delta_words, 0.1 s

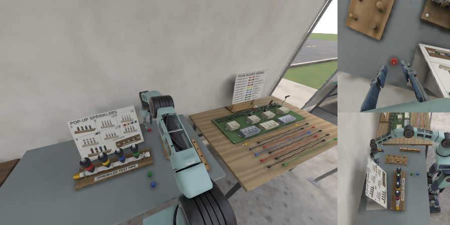R -170 680 688, -1 100 -1, -61 -1 -80, 47. Base. Camera 754, 0 62 78, 100 0 0

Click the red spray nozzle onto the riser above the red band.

R left 1 down 12 tipaway 1 B500500500
